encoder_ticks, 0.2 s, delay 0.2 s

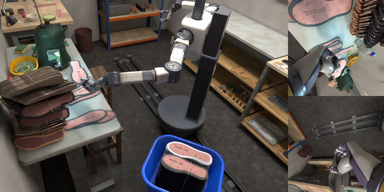R joints 98 98 -99 115 -105 53 20, 521 -503 892, 97 2 -24, -24 -4 -97, 47, tips 15 16 125, 21 78 126, 4 78 126, -12 78 121, -28 80 109. L joints 102 107 -103 71 -48 42 -63, 445 777 926, 99 -4 10, -10 -12 99, 0, tips 15 -37 124, 21 -52 126, 4 -51 124, -12 -48 122, -27 -49 109. Torso joints 547. Base. Camera -294 1535 1706, 32 -69 -65, -89 -46 6
3163,3158,926,3354,850,2652,2272,47,15,16,125,21,78,126,4,78,126,-12,78,121,-28,80,109,3208,3264,871,2853,1500,2528,1333,0,15,-37,124,21,-52,126,4,-51,124,-12,-48,122,-27,-49,109,547,0,0,2048

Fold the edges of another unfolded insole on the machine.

3149,3093,925,3343,879,2590,2198,47,15,16,125,21,77,126,4,78,126,-12,78,121,-27,80,109,3182,3302,886,3068,1444,2488,1397,0,17,-53,119,20,-44,123,4,-48,123,-12,-46,120,-28,-50,109,548,0,0,2048
